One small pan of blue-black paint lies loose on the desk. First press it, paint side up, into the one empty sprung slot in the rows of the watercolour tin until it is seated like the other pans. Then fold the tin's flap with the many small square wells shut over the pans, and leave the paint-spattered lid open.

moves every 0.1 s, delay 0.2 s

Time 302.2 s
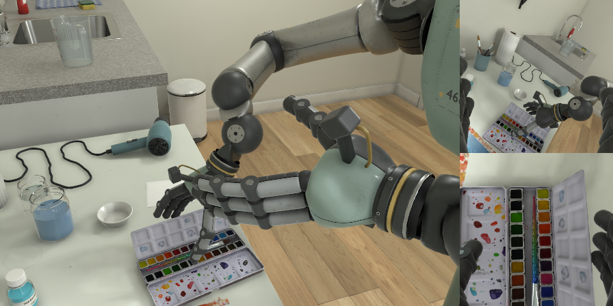C531 R479642411449584480451491587113t500434645i523564647m500565646r477565646e528579499 L510560351427507568562463569126t500576645i523426647m500426647r477426647e615593262

R502494496496501498500
R502495497497501499500
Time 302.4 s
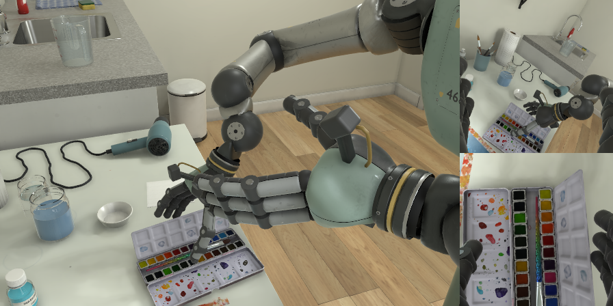C531 R479641410450584478452494588113t500434645i523564647m500565646r477565646e528579499 L510560351427507568562463569126t500576645i523426647m500426647r477426647e615593262

R504494494497500499500
R505492491496500498500
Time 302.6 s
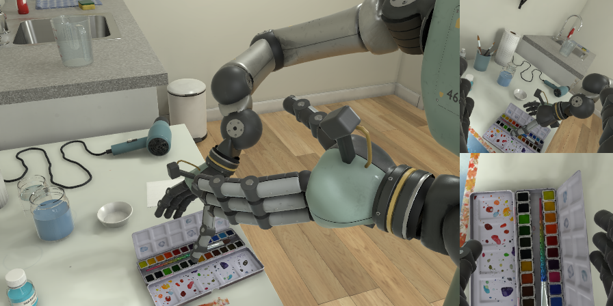C531 R479640409451584476453497588113t500434645i523564647m500565646r477564646e528578500 L510560351427507568562463569126t500576645i523426647m500426647r477426647e615593262

R506492490496500498500
R506492491496500498500
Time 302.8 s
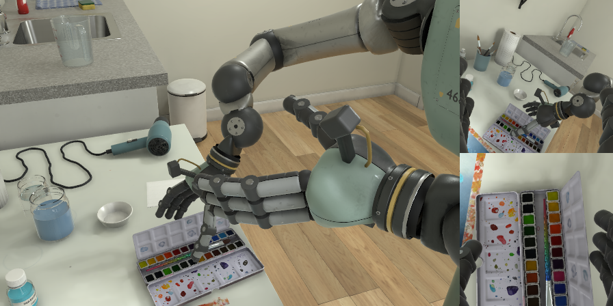C531 R480639407452584474453500588113t500434645i523564647m500565646r477564646e528578499 L510560351427507568562463569126t500576645i523426647m500426647r477426647e615593262

R505491493
R503490496
